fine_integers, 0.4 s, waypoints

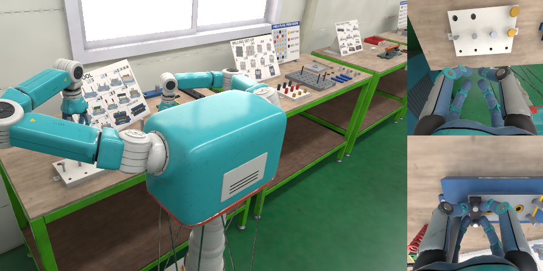R 459 -132 65, 0 1 -100, 71 70 0, 22, tips 0 -17 122, 18 0 122, 0 19 122, -18 0 122. L 401 292 215, 1 0 -100, 65 -76 0, 19, tips 0 16 123, 16 0 123, 0 -16 123, -16 0 123. Base. Camera -568 603 801, 62 -58 -53, -65 -75 7
45856,-13177,6485,-12096,-28969,-100,2222,0,-1705,12217,1847,0,12233,0,1857,12194,-1775,0,12192,40143,29151,21486,29462,10890,149,1856,0,1583,12309,1609,0,12319,0,-1613,12333,-1565,0,12291,0,0,0

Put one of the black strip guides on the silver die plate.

45880,-13227,6388,-12080,-28957,16,1902,0,-1767,12186,1849,0,12239,0,1859,12195,-1777,0,12193,40169,29149,21397,29462,10890,149,1820,0,1505,12312,1701,0,12322,0,-1705,12344,-1576,0,12288,70,-4,4
